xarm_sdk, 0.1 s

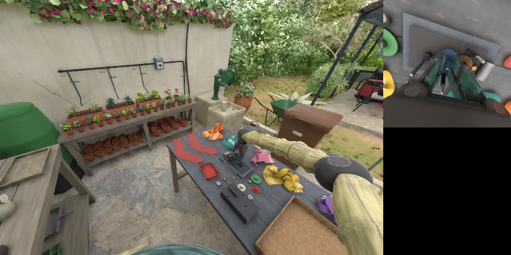R 866 198 65, -1 0 -100, 30 95 0, 17. Base. Camera 120 55 810, 65 51 -56, 62 -78 0
arm.set_servo_cartesian([865.7, 198.3, 65.0, -179.9, -0.3, 162.4])
arm.set_gripper_position(133)
base.move(0.0, 0.0, 0.0)

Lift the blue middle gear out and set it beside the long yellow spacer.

arm.set_servo_cartesian([866.2, 198.3, 85.8, -179.9, -0.2, 162.3])
arm.set_gripper_position(73)
base.move(-0.1, 0.0, 0.0)
